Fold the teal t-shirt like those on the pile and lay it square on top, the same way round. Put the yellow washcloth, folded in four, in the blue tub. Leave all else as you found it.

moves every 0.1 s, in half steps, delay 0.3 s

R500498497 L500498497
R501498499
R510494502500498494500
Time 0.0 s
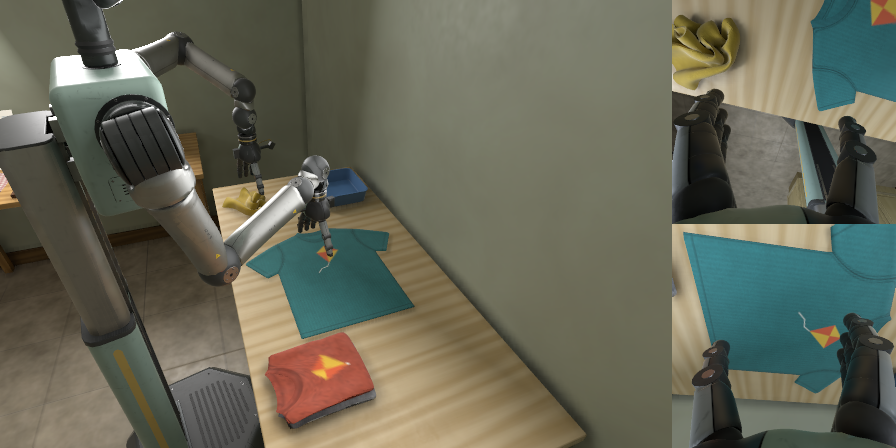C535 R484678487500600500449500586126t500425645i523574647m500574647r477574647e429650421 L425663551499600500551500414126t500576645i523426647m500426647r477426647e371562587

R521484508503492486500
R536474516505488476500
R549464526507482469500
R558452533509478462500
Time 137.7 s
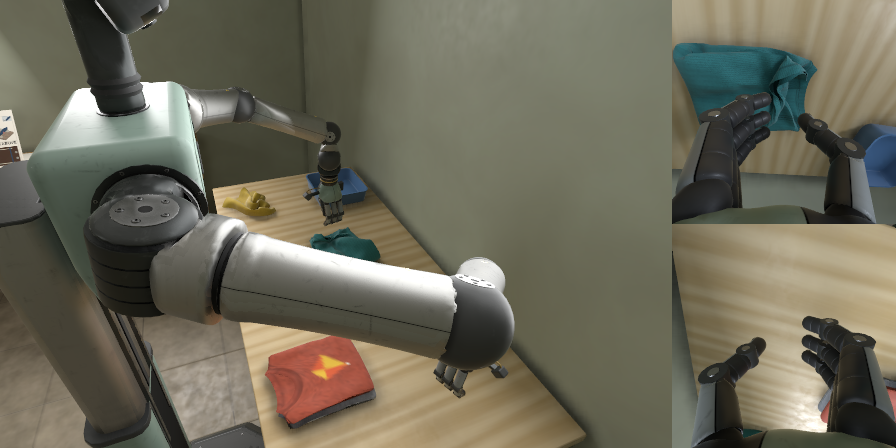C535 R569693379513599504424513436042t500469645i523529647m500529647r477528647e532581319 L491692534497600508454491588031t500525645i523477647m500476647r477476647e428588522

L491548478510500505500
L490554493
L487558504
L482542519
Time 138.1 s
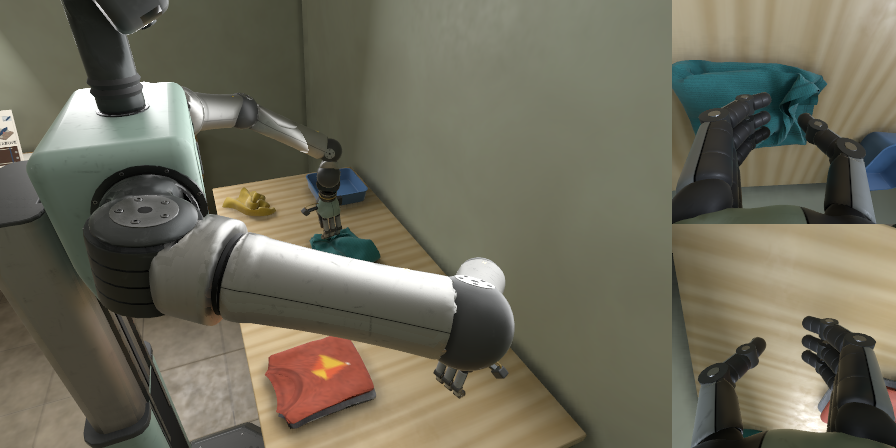C535 R569693379513599504424513436042t500469645i523529647m500529647r477528647e532581319 L490701527494599515454483587031t500525645i523476647m500476647r477476647e431592520

L479520533
L476506547
L470504555
L470506555
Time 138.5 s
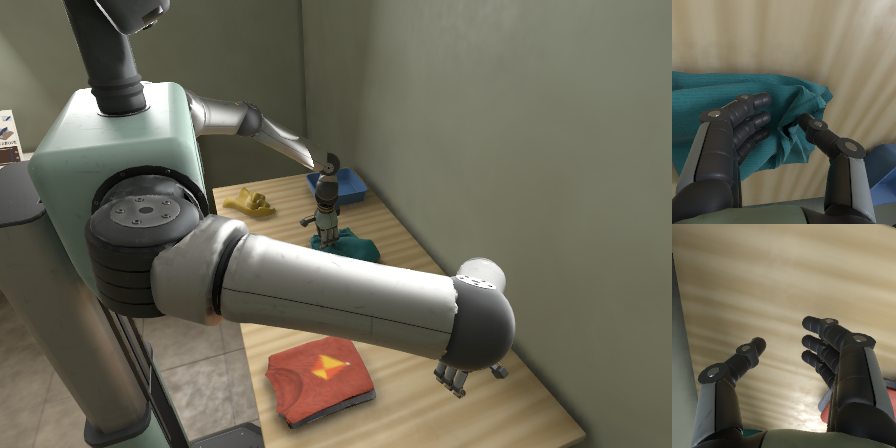C535 R569693379513599504424513436042t500469645i523529647m500529647r477528647e532581319 L487711531493598516454483587031t500525645i523476647m500476647r477476647e431596519

L471508554
L471506554
L472500553i500499500m500499500r500499500
L477494543
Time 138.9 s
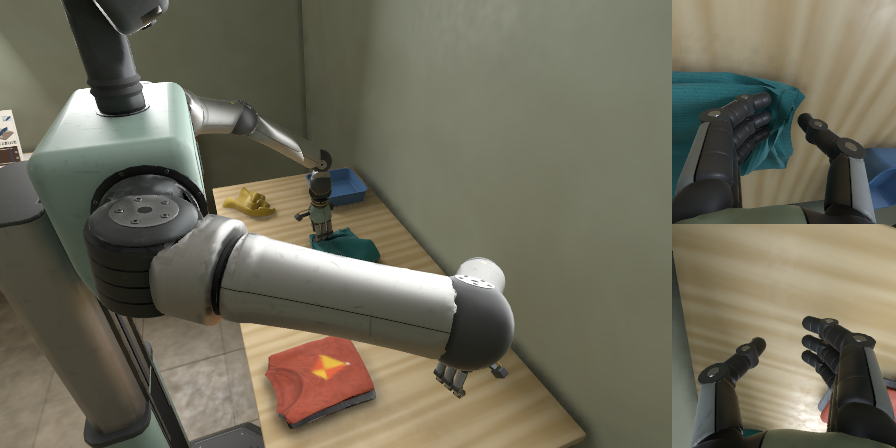C535 R569693379513599504424513436042t500469645i523529647m500529647r477528647e532581319 L481713543493599516454483587031t500525645i523476647m500476647r477476647e428596520

L483484532499500499500t500501500r500499500
L495462515496500498500t500502500i500498500m500498500r500498500
L506440497494500497500t500501500i500499500m500499500r500499500
L513434485494500497500t500503500i500497500m500497500r500497500
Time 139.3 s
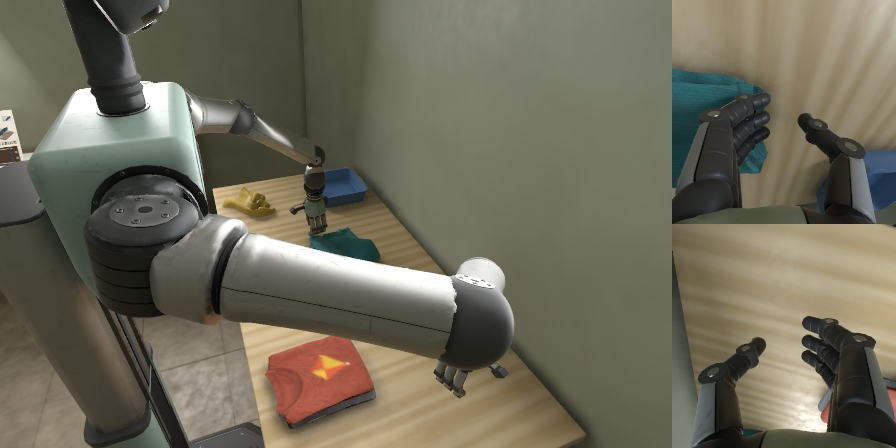C535 R569693379513599504424513436042t500469645i523529647m500529647r477528647e532581319 L476712553494599515454484587032t500526645i523476647m500476647r477476647e425595521

L515438481493500498500t500501500i500499500m500499500r500499500
L518452475493500498500t500504500i500496500m500497500r500497500
L524464470493500498500t500501500i500499500m500499500r500499500
L528474463493500498500t500504500i500496500m500496500r500496500e520490498
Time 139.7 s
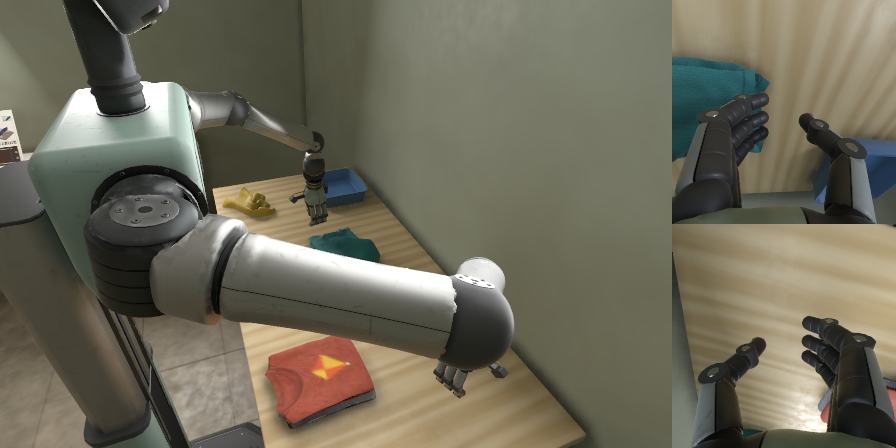C535 R569693379513599504424513436042t500469645i523529647m500529647r477528647e532581319 L478699552496599511454489588036t500528645i523473647m500473647r477473647e422589524

L533476456494500497500t500501500i500500499m500499500r500499500
L536478450496500498500t500504500i500496500m500496500r500496500
L539478445496500498500t500501500i500499500m500499500r500499500
L540482444494500497500t500504500i500496500m500496500r500496500
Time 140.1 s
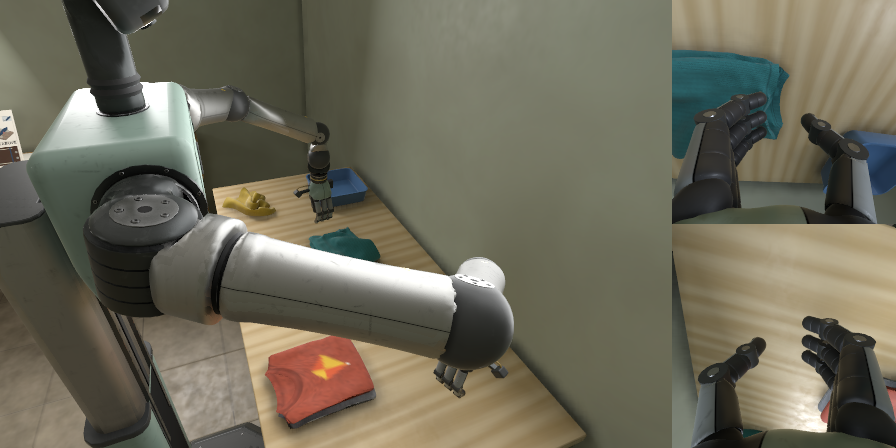C535 R569693379513599504424513436042t500469645i523529647m500529647r477528647e532581319 L484693545498600506454494588042t500530645i523471647m500471647r477471647e423586524

L539486445493500498500t500501500i500499500m500499500r500499500
L540490446493500498500t500504500i500496500m500496500r500496500
L537494449t500501500i500499500m500499500r500499500
L537498449t500505500i500496500m500496500r500496500
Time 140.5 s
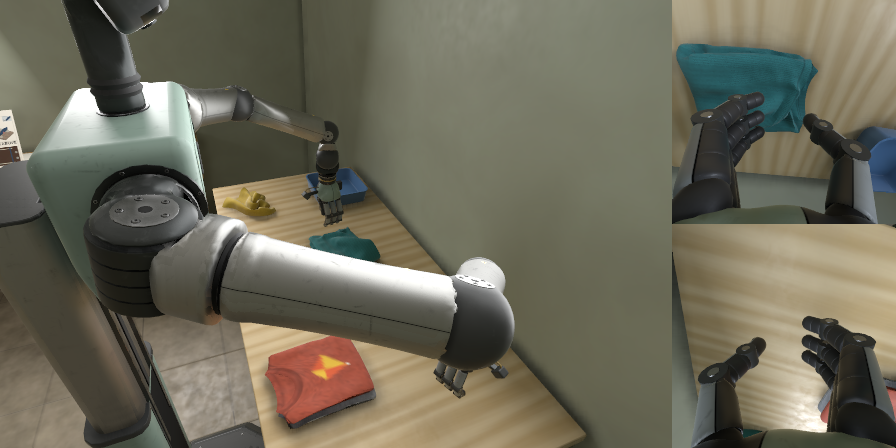C535 R569693379513599504424513436042t500469645i523529647m500529647r477528647e532581319 L493690533499600502454498589047t500533645i523468647m500468647r477468647e428586523

L536500450t500501500i500499500m500499500r500499500
L534502452t500505500i500496500m500496500r500496500
L535504449t500501500i500499500m500499500r500499500
L536508450499500499500t500505500i500496500m500496500r500496500
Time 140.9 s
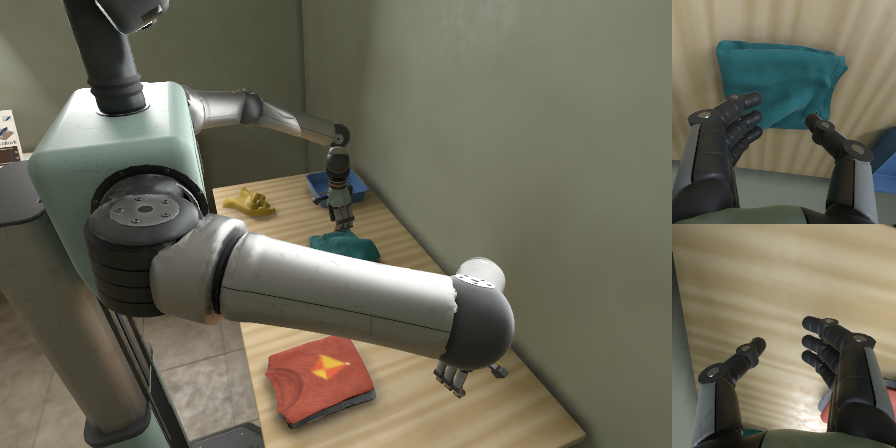C535 R569693379513599504424513436042t500469645i523529647m500529647r477528647e532581319 L502690522499600500454499589052t500535645i523466647m500466647r477466647e435588520

L534510452t500501500i500499500m500499500r500499500e545508478
L531512455t500505500i500496500m500496500r500496500
L528510460t500501500i500499500m500499500r500499500
L520510468t500504500i500496500m500496500r500496500
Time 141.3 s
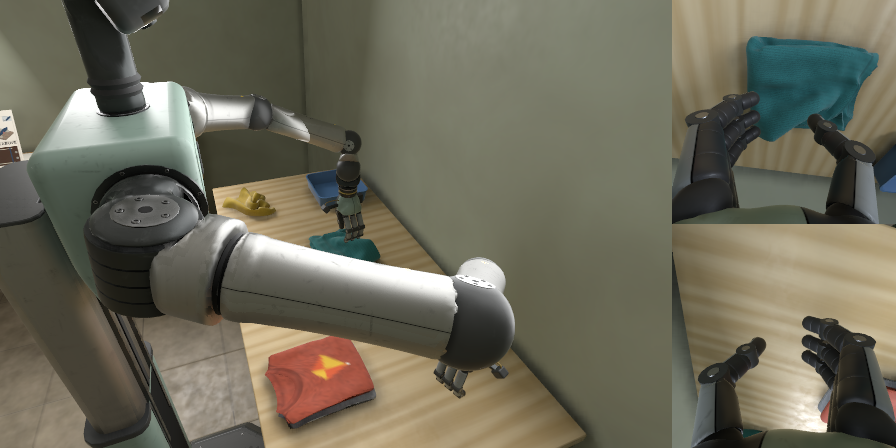C535 R569693379513599504424513436042t500469645i523529647m500529647r477528647e532581319 L510692512500600500454500589057t500538645i523463647m500463647r477463647e443590516

L514506476
L506502486
hold
hold
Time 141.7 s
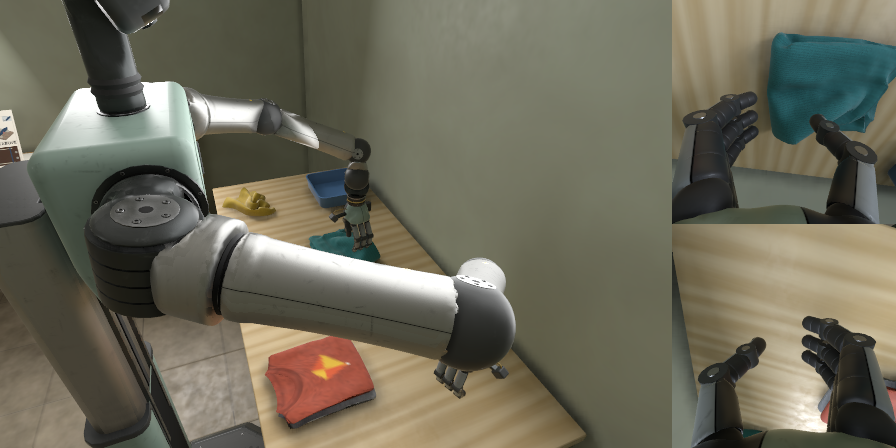C535 R569693379513599504424513436042t500469645i523529647m500529647r477528647e532581319 L515694505500600500454500589063t500541645i523460647m500460647r477460647e448592513

L497498500
hold
hold
L497498500
hold
L497500500
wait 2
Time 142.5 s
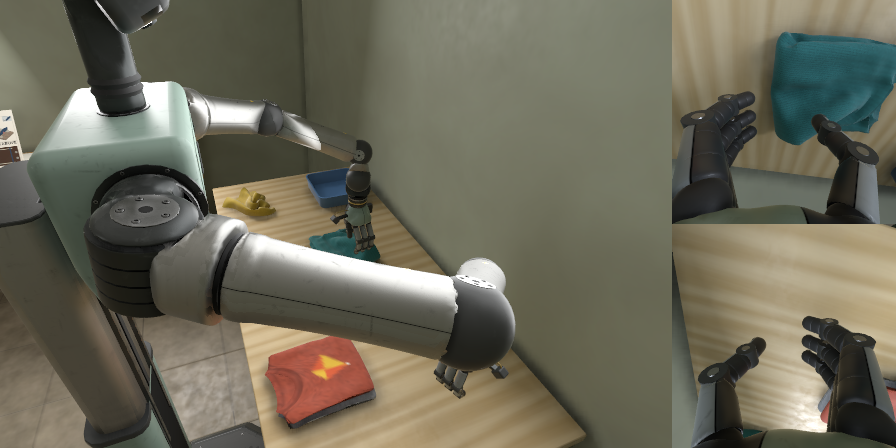C535 R569693379513599504424513436042t500469645i523529647m500529647r477528647e532581319 L515694505500600500454500589065t500542645i523459647m500459647r477459647e448593512

hold
L511500500504500502500t500499500
L528502504508500503500t500496500i500502500m500502500r500502500
L544508506513500505500t500499500i500501500m500501500r500501500
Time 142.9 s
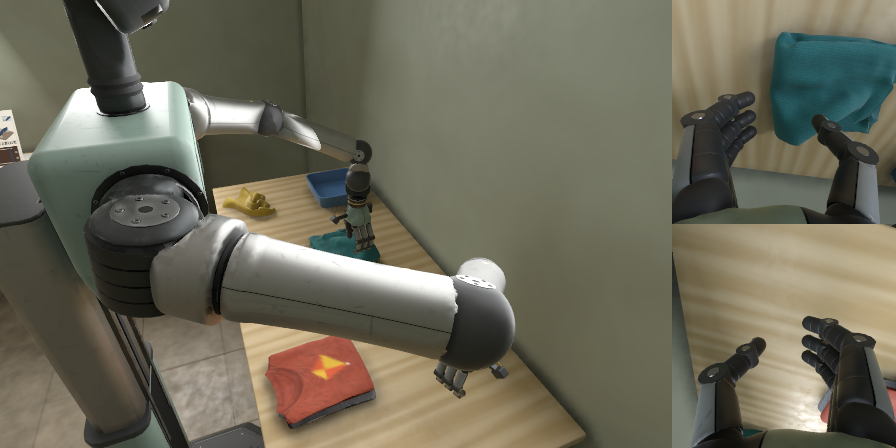C535 R569693379513599504424513436042t500469645i523529647m500529647r477528647e532581319 L515695505500600500454500589065t500542645i523459647m500459647r477459647e448593512

L548516510517500506500t500496500i500505500m500505500r500505500
L541524509520500506500t500493500i500508500m500508500r500508500
L529528508518500505500t500490500i500510500m500510500r500510500
L512538510t500489500i500511500m500511500r500511500
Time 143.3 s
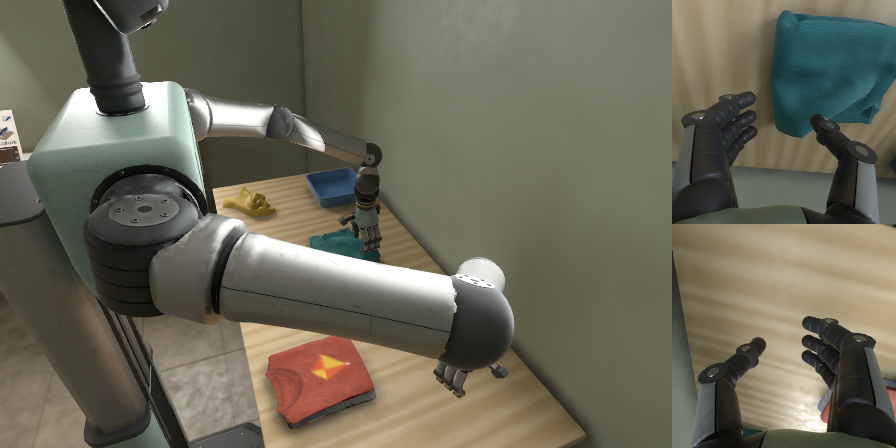C535 R569693379513599504424513436042t500469645i523529647m500529647r477528647e532581319 L523697507496600508454491588062t500540645i523461647m500461647r477461647e460594504

L501546513506500500500t500496499i500502499m500502499r500502499
L497532508i500501500m500501500r500501500e510526469
Lt500497500i500503500m500503500r500502500e499524484
Lt500496500i500502500m500502500r500502500e492524491
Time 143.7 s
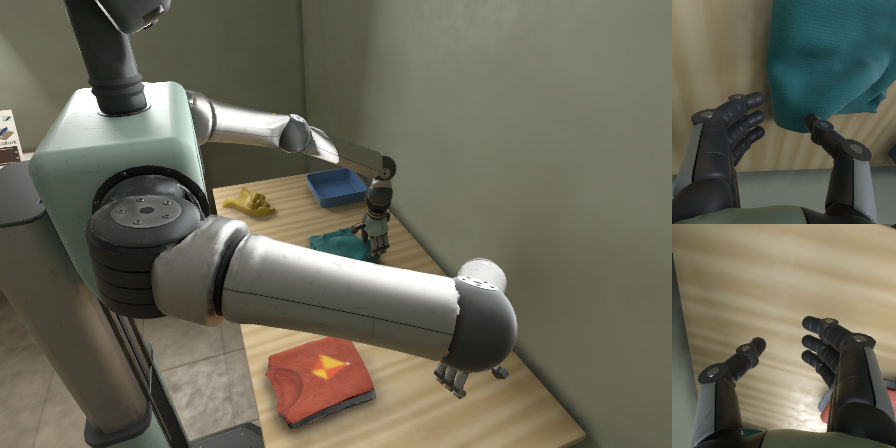C535 R569693378513599504424513436042t500469645i523529647m500529647r477528647e532581319 L528706510493598516454483587041t500531645i523471647m500471647r477471647e468598493

Lt500491498i500504499m500504499r500504499e492524491
L493498498t500498500i500502500m500502500r500502500e495522491
Lt500498500i500502500m500502500e493524490
Lt500494499i500504500m500504500r500504500e495522488
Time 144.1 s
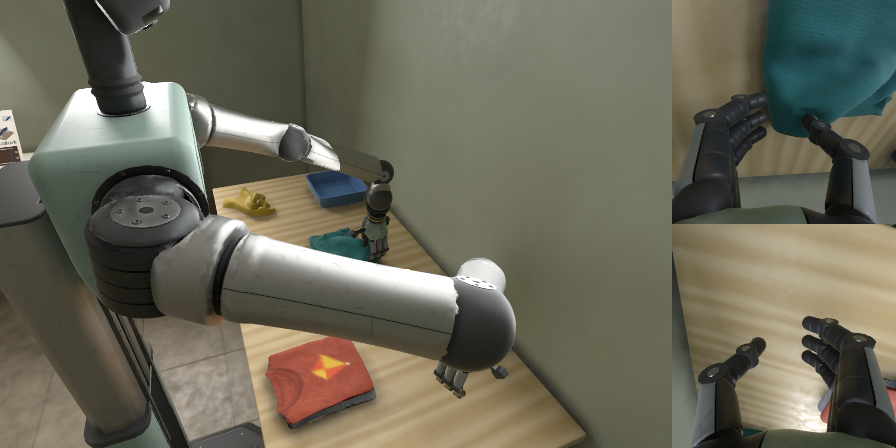C535 R569693379513599504424513436042t500469645i523529647m500529647r477528647e532581319 L528707510494598517454482587037t500527645i523473647m500473646r477472646e466604492

Lt500501500i500501500m500501500r500501500e495522488
Le495522488
Lt500504501e495520488
L496498498500500500500i500499500m500499500e495520488
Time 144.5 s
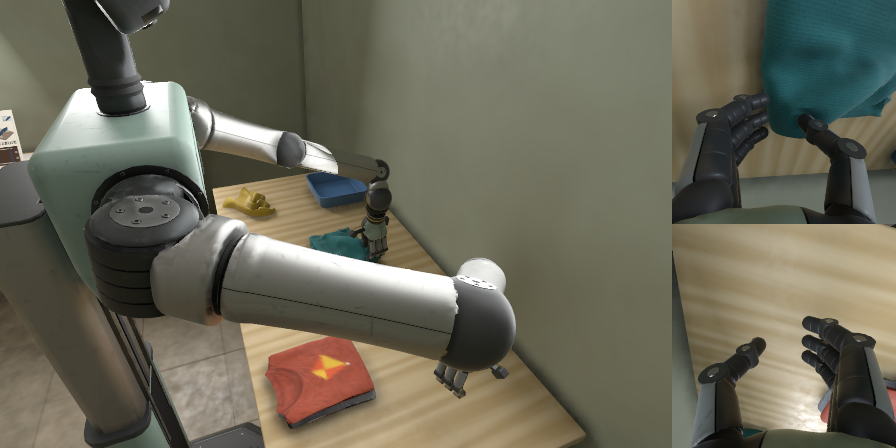C535 R569693379513599504424513436042t500469645i523529647m500529647r477528647e532581319 L528707510494598517454483587030t500523644i523476646m500476646r477475646e463608491

Le493522487
Le492524486
Le492524486
Le492524486
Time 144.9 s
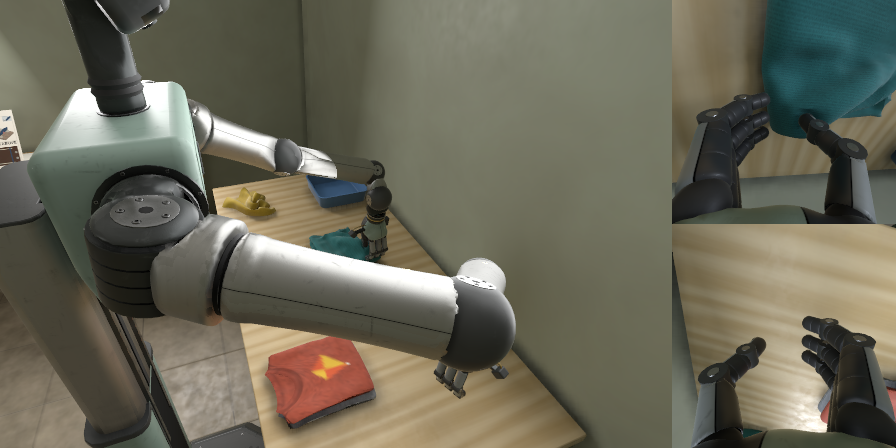C535 R569693379513599504424513436042t500469645i523529647m500529647r477528647e532581319 L528707510494598516454483587034t500527645i523475646m500475646r477475646e461614490

L497498497e491526484
Le489526483
L496498498500500500500e489526480
Le488526478
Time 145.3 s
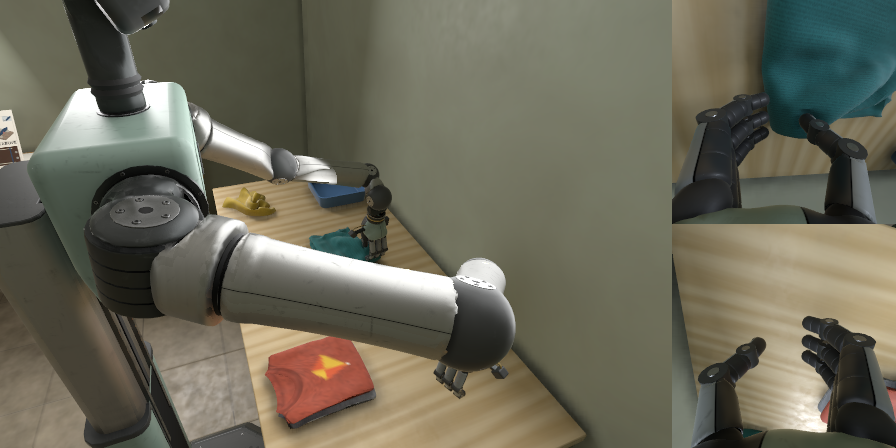C535 R569693379513599504424513436042t500469645i523529647m500529647r477528647e532581319 L528707510494598516454483587034t500527645i523475646m500475646r477475646e457620487

Le488526478
L496496496e488526478
L494500500t500498500i500501500m500501500r500501500e491520481
L493514510t500497499e496506496
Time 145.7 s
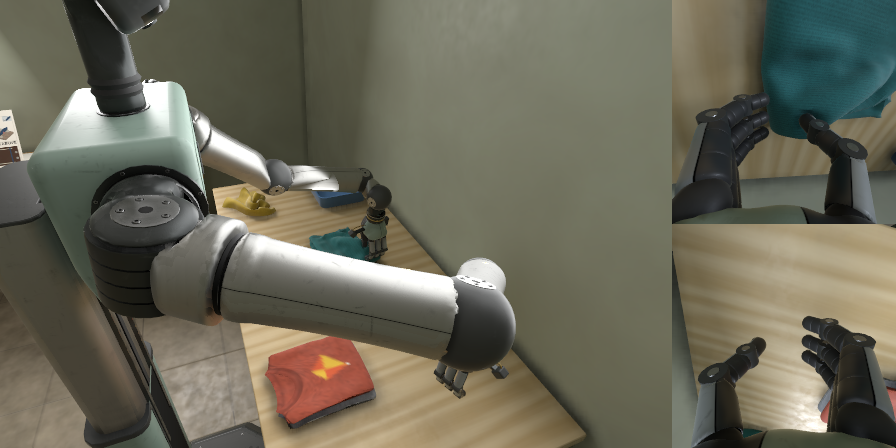C535 R569693379513599504424513436042t500469645i523529647m500529647r477528647e532581319 L528707510494599516454483587034t500527645i523475646m500475646r477475646e454626483

L489522524t500499500i500500501m500500501r500500501e502492509
L483516538t500498500i500501500m500501500r500501500e501488518
L478506544t500501500
L474500551t500500501
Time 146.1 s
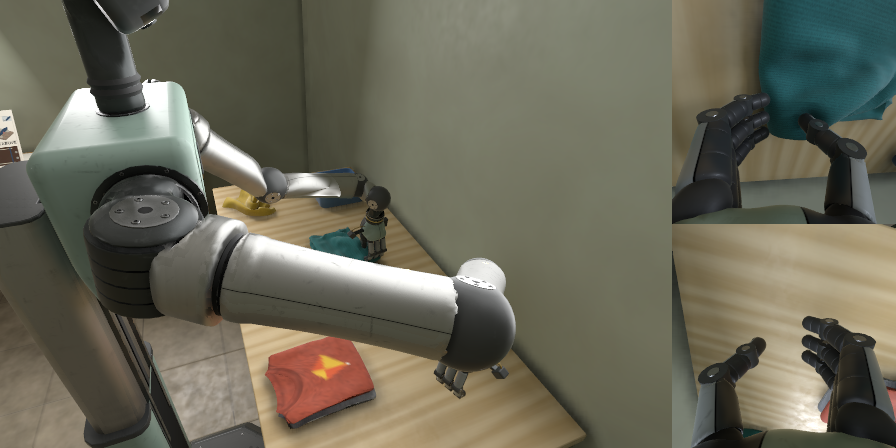C535 R569693378513599504424513436042t500469645i523529647m500529647r477528647e532581319 L527710513494598516454483587032t500525644i523475647m500475647r477475647e451628482

L473498550500500500500t500501500
L473496550
L473494547
L473494547
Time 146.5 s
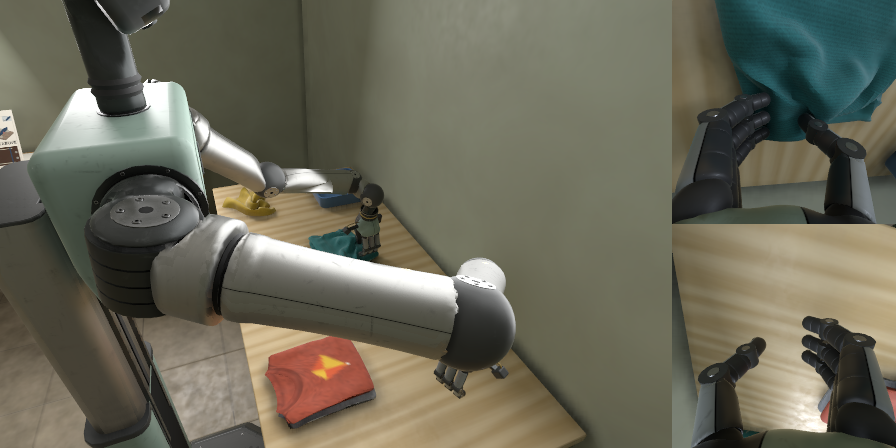C535 R569693379513599504424513436042t500469645i523529647m500529647r477528647e532581319 L522711523494598516454483587032t500525645i523476647m500476646r477476646e449626487

L474494546
L474496546
L474498546
L473500547
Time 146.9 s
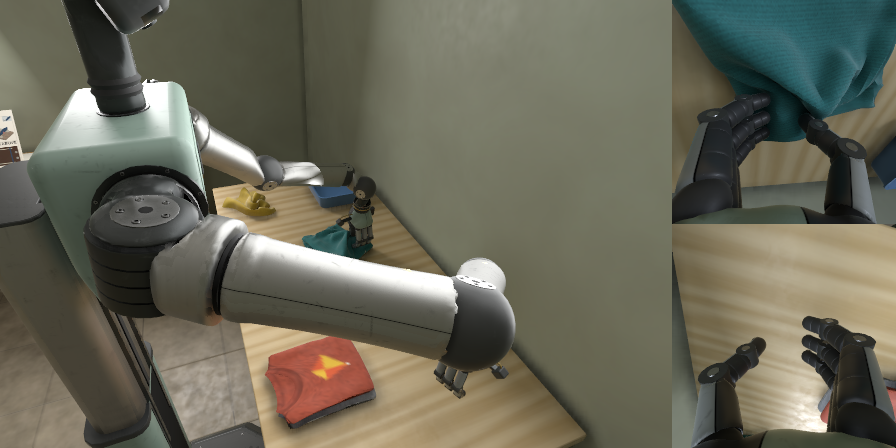C535 R569693379513599504424513436042t500469645i523529647m500529647r477528647e532581319 L517711534494598516454483587032t500526645i523476647m500476646r477476646e447624492

L474500546
L474502546
L474502546
L471502548
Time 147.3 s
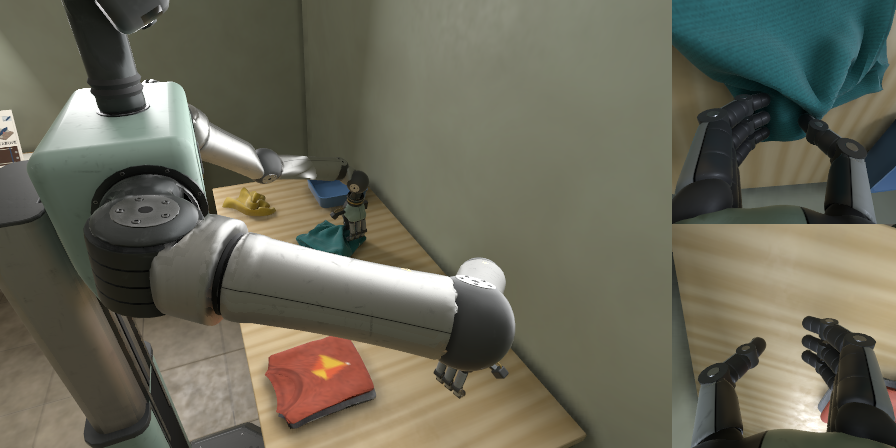C535 R569693379513599504424513436042t500469645i523529647m500529647r477528647e532581319 L512711545494598516454483587032t500526645i523476647m500476646r477476646e447620496

L470502553
L470502550
L474500543500500500500i500499500m500499500r500499500e524472505
L482492525e510488502
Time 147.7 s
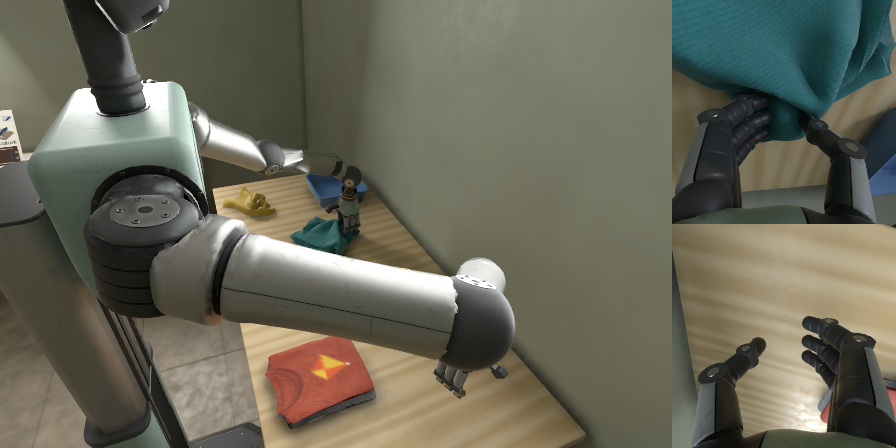C535 R569693379513599504424513436042t500469645i523529647m500529647r477528647e532581319 L507713556494598516454483587032t500526645i523476647m500476646r477476646e449614499

L491480505500500500500t500502500i500498500m500497500r500498500e490504504
L495458494499500499500e471514510
L496440487t500503500i500498500m500497500r500497500
L495434483497500500500
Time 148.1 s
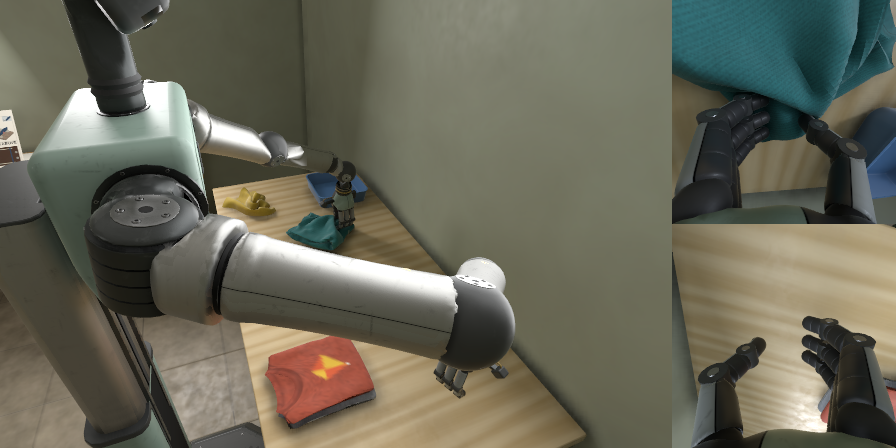C535 R569693379513599504424513436042t500469645i523529647m500529647r477528647e532581319 L504711563494599516454483587033t500526645i523474647m500475646r477475646e450612501

L497442479496500498500t500503500i500498500m500498500r500497500
L500456473494500497500t500503500i500498500m500498500
L503470468493500498500i500498500m500498500r500498500
L506476459493500498500t500504500i500497500m500497500r500497500
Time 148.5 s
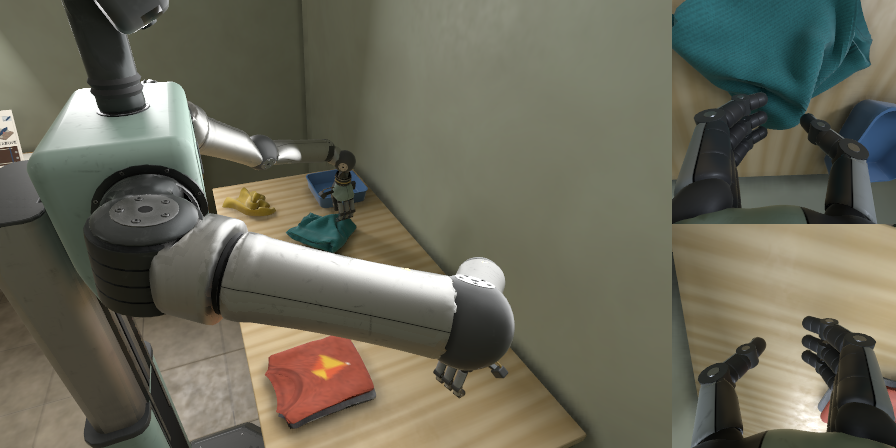C535 R569693379513599504424513436042t500469645i523529647m500529647r477528647e532581319 L503699560495599514454485588039t500529645i523472647m500472646r477472646e442615503

L509478451492500497500t500502500
L509480445492500497500t500504500i500496500m500496500r500496500
L509480442493500498500t500502500i500498500m500498500r500498500
L512484437493500498500t500505500i500496500m500496500r500496500e520520468
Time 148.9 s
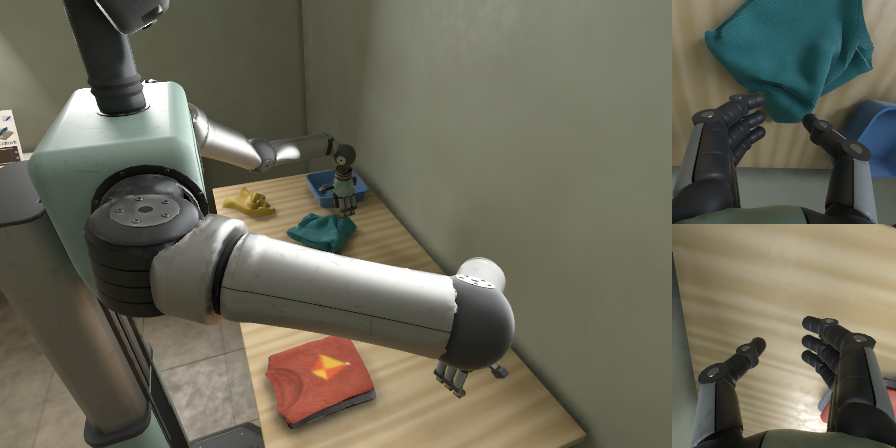C535 R569693379513599504424513436042t500469645i523529647m500529647r477528647e532581319 L505694552497600509454491588045t500532645i523470647m500469646r477469647e442618502

L512488437493500498500t500502500i500498500m500498500r500498500e526528457
L512490437490500498500t500505500i500495500m500495500r500495500e532532446
L512492440493500498500t500502500i500498500m500498500r500498500e532534435
L511496444t500505500i500495500m500495500r500495500e527530435
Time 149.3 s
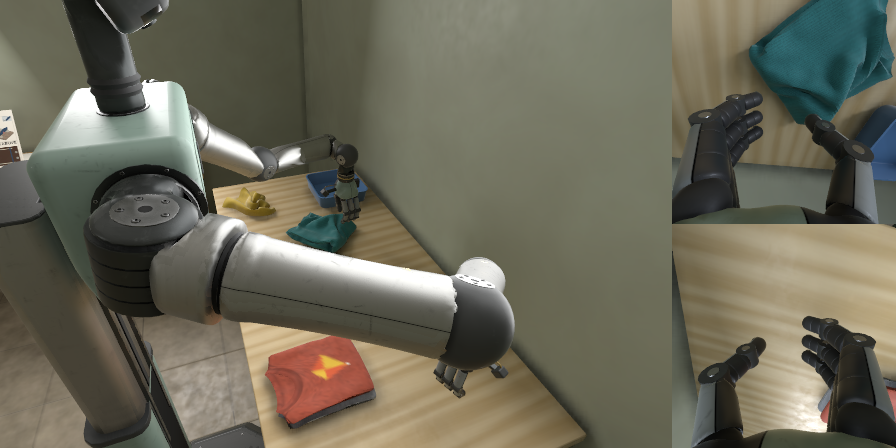C535 R569693379513599504424513436042t500469645i523529647m500529647r477528647e532581319 L507691540499600504454496589051t500535645i523466647m500466646r477466646e445623495

L508500447499500501500t500502500i500498500m500498500r500498500e521528440
L508502447t500505500i500495500m500496500r500496500e513524447
L508506447t500502500i500498500m500498500r500498500e505524452
L509508448t500505500i500496500m500496500r500496500e497522459
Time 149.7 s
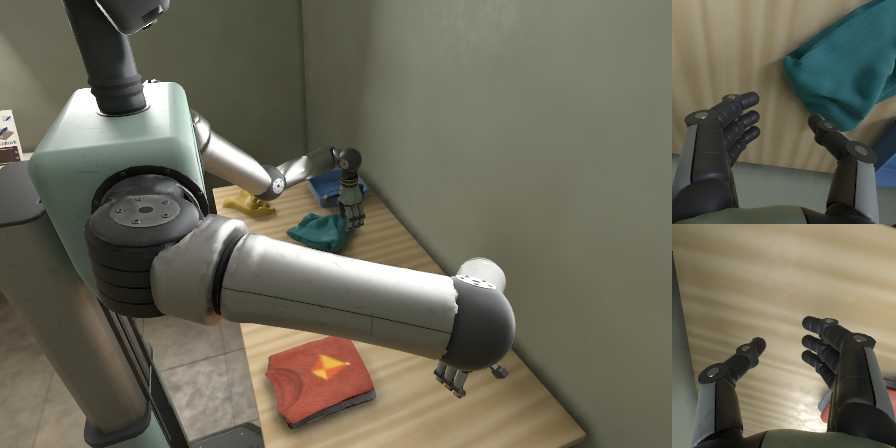C535 R569693379513599504424513436042t500469645i523529647m500529647r477528647e532581319 L510691528500600501454500589058t500539645i523462647m500462646r477462646e451630480

L510512449t500502500i500499500m500498500r500498500e493522466
L510514449t500505500i500496500m500496500r500496500e487520471
L510518449t500502500i500498500m500498500r500498500e485518475
L509518454t500505500i500495500m500496500r500496500e484516482
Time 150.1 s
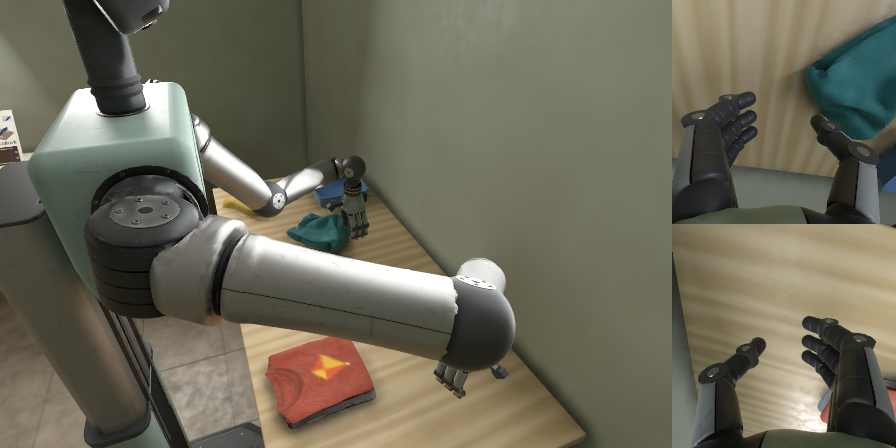C535 R569693379513599504424513436042t500469645i523529647m500529647r477528647e532581319 L513693517500600501454499589065t500542645i523459647m500459646r477459646e451636470

L507518461t500502500i500498500m500498500r500498500e483514488
L505514470t500504500i500497500m500497500r500497500
L502508479
L499504490t500502500r500498500
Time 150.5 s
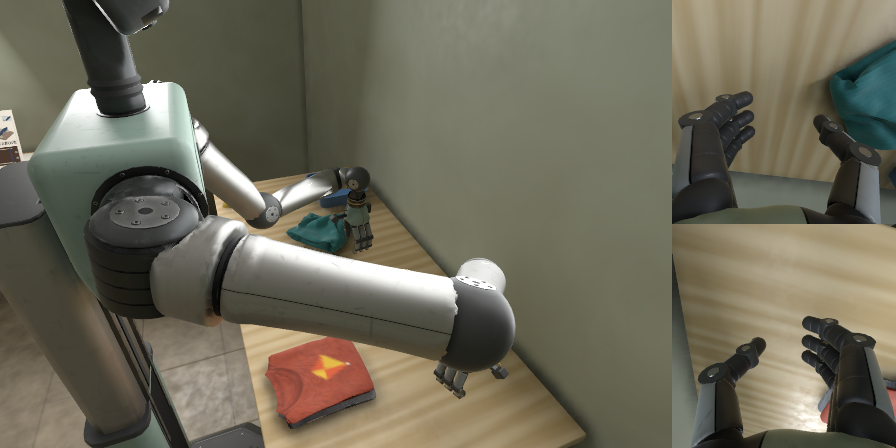C535 R569693378513599504424513436042t500469645i523529647m500529647r477528647e532581319 L515698507499600501454499589072t500546645i523456647m500456646r477456646e447640464

hold
L497498500
hold
hold
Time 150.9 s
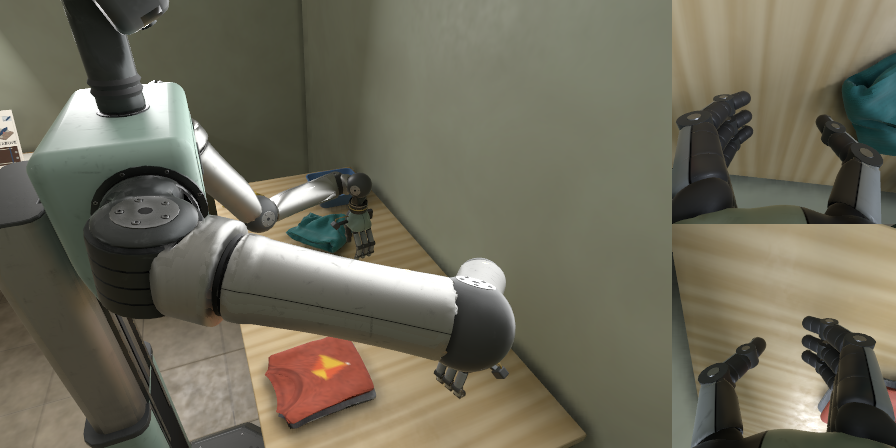C535 R569693379513599504424513436042t500469645i523529647m500529647r477528647e532581319 L516699505500600501454499589075t500548645i523454647m500454646r477454646e446641463

L500496500499500499500
L507496499499500496500
L514494498500500492500
L519492496502500490500
L524490497501502486500
L533488494499502482500
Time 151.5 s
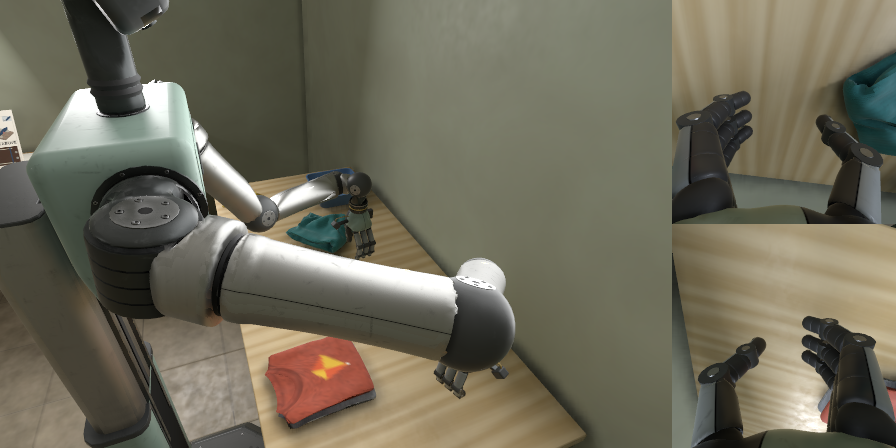C535 R569693378513599504424513436042t500469645i523529647m500529647r477528647e532581319 L517699504502600500454501589075t500548645i523454647m500454646r477454646e446641464

L539486492499502479500
L544484486500504476500
L549482482498506474500e488496525
L553478475497510470500e487494531
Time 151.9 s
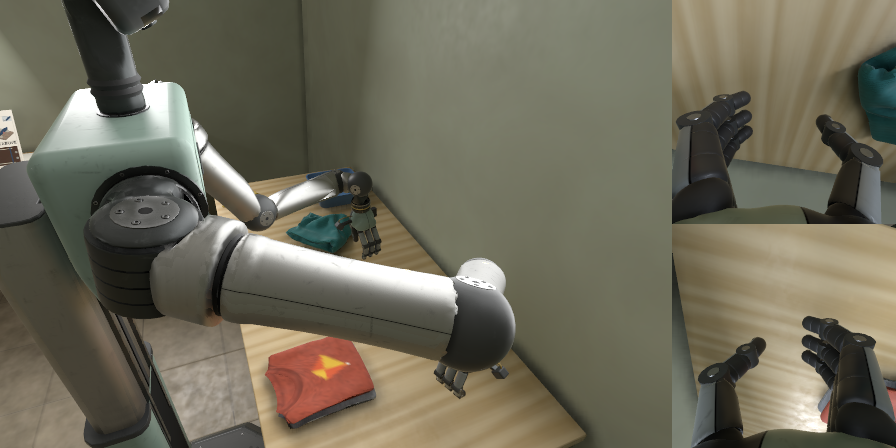C535 R569693379513599504424513436042t500469645i523529647m500529647r477528647e532581319 L524697503513599500455506589075t500548645i523454647m500454646r477454646e445641466

L554474470496512469500e486496529
L555470460494514467500e486496524
L557464450493518466500e486494526
L555458436491522464500e487492531
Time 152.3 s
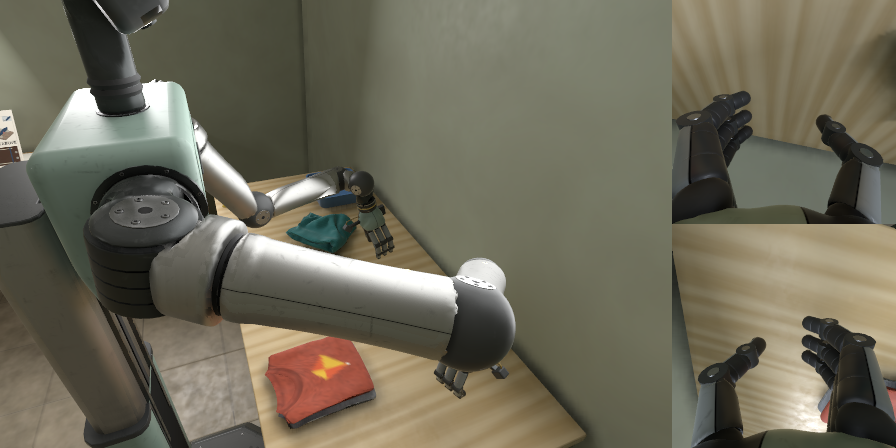C535 R569693378513599504424513436042t500469645i523529647m500529647r477528647e532581319 L536693499532595497462515591075t500548645i523454647m500454646r477454646e442641470

L551454420490530466500e490490534
L545448404493538466500e496484537
L534444390497548467500e500478541
L519448385502556473500e508472544
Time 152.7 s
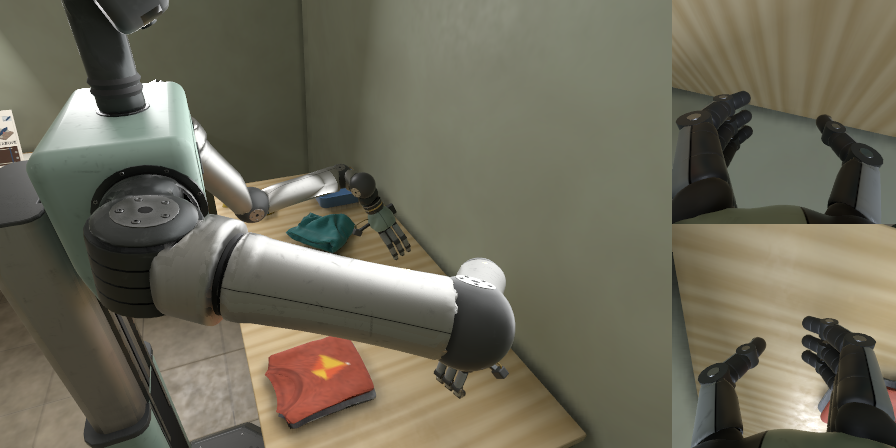C535 R569693379513599504424513436042t500469645i523529647m500529647r477528647e532581319 L549686486553584486481527594075t500548645i523454647m500454646r477454646e438639476

L503456391514560479500e518464546
L491466405525562483500e524458546
L482476424533564486500e531450545
L475486444541562489500e537446542
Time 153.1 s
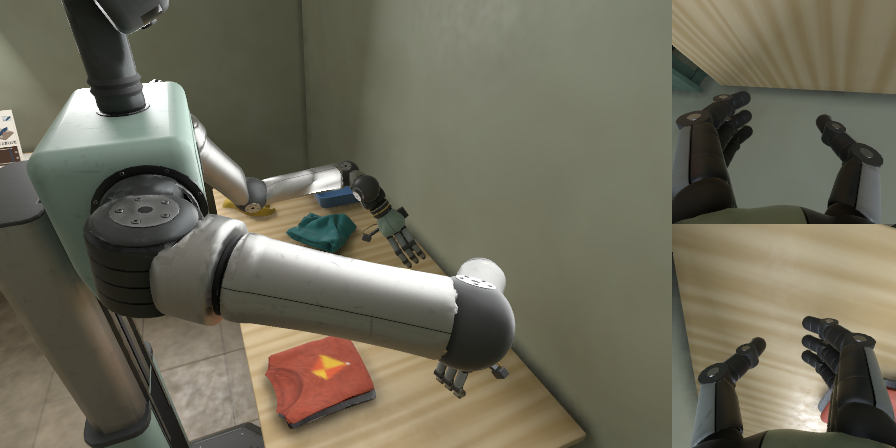C535 R569693378513599504424513436042t500469645i523529647m500529647r477528647e532581319 L555675463560572465522527594075t500548645i523454647m500454646r477454646e439634485

L472492461548564491500e538442538
L468500475548564491500e540440534
L465504483547564492500e537438531
L461512490544562495500e534440525
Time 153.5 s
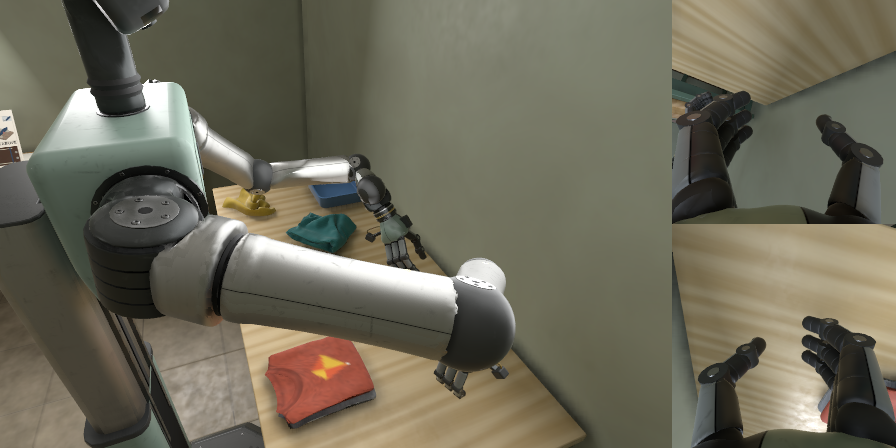C535 R569693379513599504424513436042t500469645i523529647m500529647r477528647e532581319 L551671447549578461564499577075t500548645i523454647m500454646r477454646e445623494

L458516496541562497500e533442521
L453520505537558501500e529444520
L449522512532556503500e526446517
L447524522530554505500e521448516
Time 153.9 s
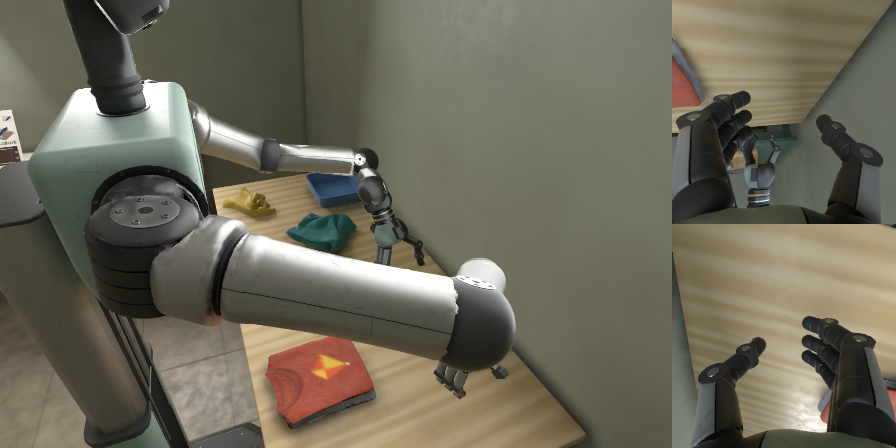C535 R569693378513599504424513436042t500469645i523529647m500529647r477528647e532581319 L543674445537588469590474534075t500548645i523454647m500454646r477454646e451611501

L445524532527550508500e518450513
L448520538525546509500e517452512
L449518545524540511500e517454509
L452516545521536511500e511462509
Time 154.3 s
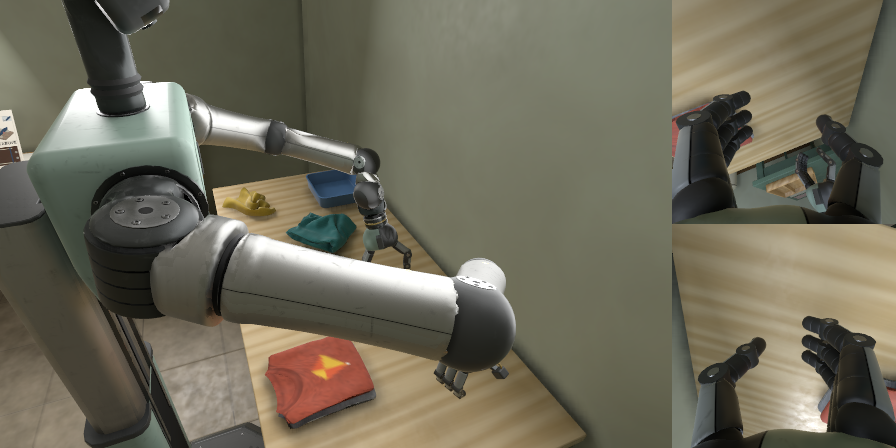C535 R569693378513599504424513436042t500469645i523529647m500529647r477528647e532581319 L532679448524595478596473488075t500548645i523454647m500454646r477454646e455599505

L454512545518532511500e507466507
L456510544515528510500e508466506
L462508541512524510500e507470505
L465506538511520509500e506478503
